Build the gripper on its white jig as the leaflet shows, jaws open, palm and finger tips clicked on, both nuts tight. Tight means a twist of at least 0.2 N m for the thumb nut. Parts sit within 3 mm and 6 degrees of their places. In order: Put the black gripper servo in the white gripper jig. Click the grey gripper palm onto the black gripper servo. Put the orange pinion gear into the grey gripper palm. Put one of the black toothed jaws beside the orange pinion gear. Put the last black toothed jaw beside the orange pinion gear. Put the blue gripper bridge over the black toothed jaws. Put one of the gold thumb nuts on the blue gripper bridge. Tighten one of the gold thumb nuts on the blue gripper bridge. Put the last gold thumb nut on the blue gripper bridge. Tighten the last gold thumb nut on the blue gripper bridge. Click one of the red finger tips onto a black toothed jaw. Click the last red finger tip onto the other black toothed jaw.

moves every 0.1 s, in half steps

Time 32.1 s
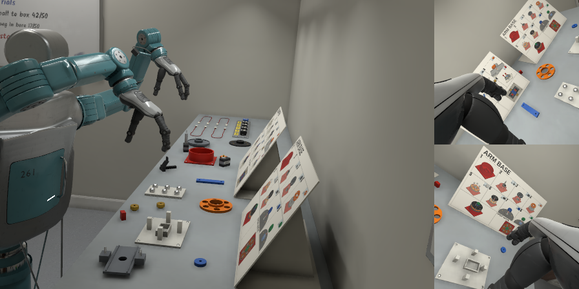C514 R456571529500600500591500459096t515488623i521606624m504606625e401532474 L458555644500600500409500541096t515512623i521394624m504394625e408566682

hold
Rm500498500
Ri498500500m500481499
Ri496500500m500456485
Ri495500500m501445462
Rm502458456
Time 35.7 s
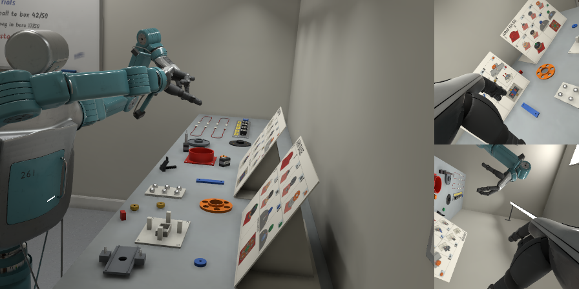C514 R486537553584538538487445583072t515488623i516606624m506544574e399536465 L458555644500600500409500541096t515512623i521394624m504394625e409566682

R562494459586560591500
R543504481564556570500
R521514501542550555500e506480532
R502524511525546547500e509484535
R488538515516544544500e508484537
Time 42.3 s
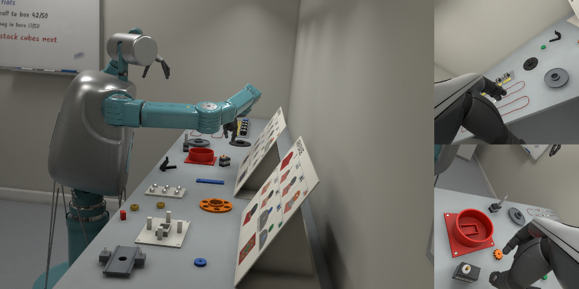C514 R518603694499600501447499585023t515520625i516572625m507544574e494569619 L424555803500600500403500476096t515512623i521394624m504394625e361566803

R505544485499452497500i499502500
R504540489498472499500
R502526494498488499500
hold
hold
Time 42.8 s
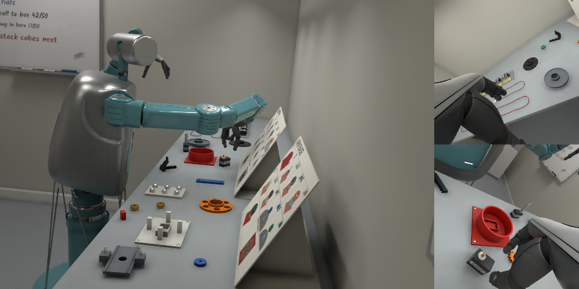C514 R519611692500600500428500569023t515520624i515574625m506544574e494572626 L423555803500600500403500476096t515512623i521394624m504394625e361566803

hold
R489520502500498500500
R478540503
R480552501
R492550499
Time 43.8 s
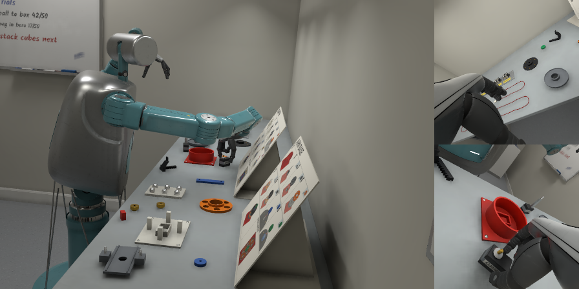C514 R516625692500600500427500568023t515520624i515574625m506544574e493580623 L423555803500600500403500476096t515512623i521394624m504394625e361566803

hold
Rt500503500i500498500
Rt500508500i500492500
Rt500512500i501488500
Rt500508500i501491500
Rt500505499i500495499m500500499
Rt501510497i501490497m500500497
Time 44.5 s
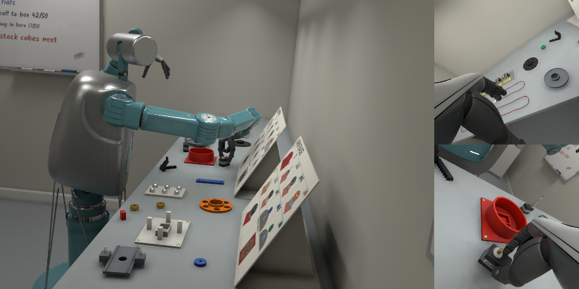C514 R516625692500600500427500568011t515528625i515565626m506544574e493580623 L423555803500600500403500476096t515512623i521394624m504394625e361566803

Rt501517494i502484494
Rm500500497
R500494500t501518495i503483495m500500497
R500470500i503483495m500500497
R500444500500506500500m500500497e505466491
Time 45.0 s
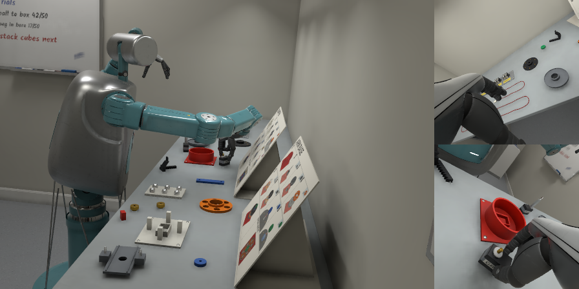C514 R516623692500600500427500568009t515530624i516565625m506544570e493579623 L424555803500600500403500476096t515512623i521394624m504394625e361566803

R501428496501524498500i502482494m500500497
R505424491500544500500
R510430484500568500500t502517495m500500497
R512440479500584500500
R515454469500592500500m500500497e488466404
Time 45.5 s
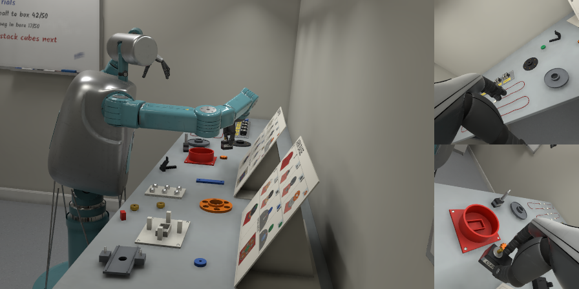C514 R518604689501600499466501594009t515530624i515564625m507544565e494570608 L424555804500600500403500476096t515512623i521394624m504394625e361566803

R520468463502596501500e483464411
R523484459502598501500e480468425
R523494459502596501500m500501499e481474440
R523498459502594501500e483472458
R522498461502590501500
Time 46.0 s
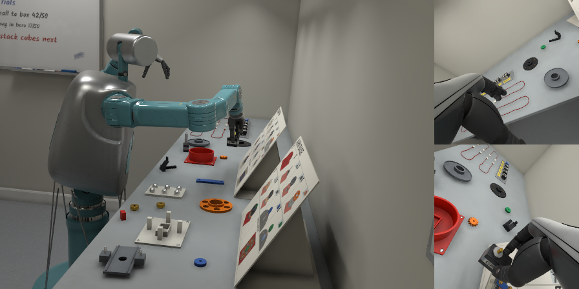C514 R523600679500600500551500586009t515530624i515564625m507545563e489561590 L423555803500600500403500476096t515512623i521394624m504394625e361566803

R519498466500578500500
R516500474500560500500
R509500486500534500500
hold
hold
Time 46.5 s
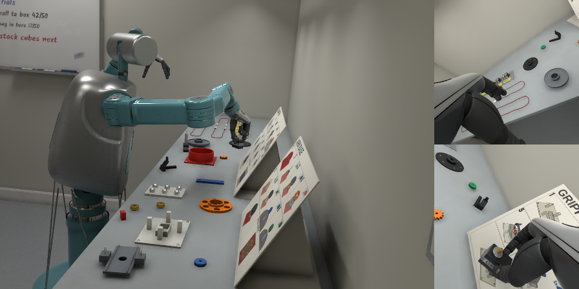C514 R527600673501600500583500556009t515530624i515564625m507545563e488559589 L423555803500600500403500476096t515512623i521394624m504394625e360566803

hold
R500498500
R500490500e499506502 L498492499e512500507
R498474499e499510504 L496478499e520492509
R498460499e495506507 L496462499501500498500e522478510
R498450499501500498500e492496510 L498450499e520464509
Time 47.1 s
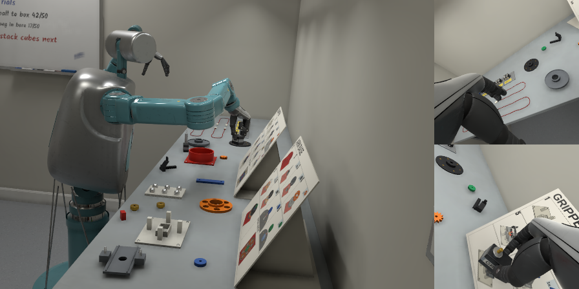C514 R526595673500600500583500556009t515530624i515564625m507545563e488560589 L423550803501600500403501476096t515512623i521394624m504394625e364564805

R498446499e490486511 L498446499e509452503
R498454499e490482511 L498454499e500454500
R500460500e490480511 L500462500e498460499
R502462501e490476511 L502462501e500462500
R500462500e490476509 L502462501e498460499
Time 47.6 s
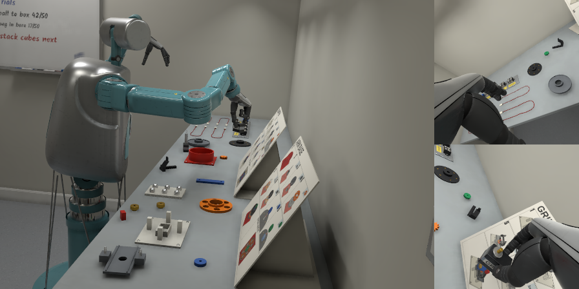C514 R526582673501600500583499556009t515530624i515564625m507545563e485555592 L423538803501600500403501476096t515512623i521394624m504394625e365552805

R500464500e490478509 L500462500e498462499
R500466500e490480511 L500464500e496462499
R502462501e489480513 L502462501e494458498
R502462501e488482515 L502462501e494458498
R502472501e488486515 L504470499e492462497
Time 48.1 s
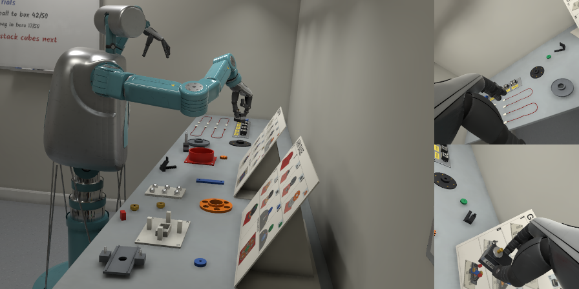C514 R527572673501600500583499556009t515530624i515564625m507545563e482550595 L423527803500600500403501476096t515512623i521394624m504394625e364541805

R501486503499500502500e491500514 L504484499e496478499
R502498501e496510511 L502496501499500502500e502494501
L501500503
hold
hold
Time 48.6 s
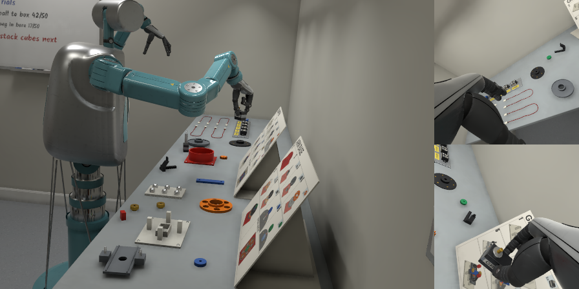C514 R527571673500600500583500556009t515530624i515564625m507545563e481550597 L424526804500600500403500476096t515512623i521394624m504394625e364538805

hold
Rt500517495 B499498497
B498493489
B495486477
B492479465
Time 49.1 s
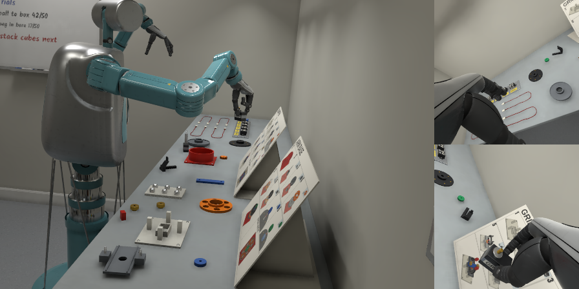C514 R527571665500600499585500553009t514530624i515564625m507545563e478550590 L428526799500600500402500480096t515512623i521394624m504394625e368538802

B490473454
B488468445
B486464437
B484461432
B483458428
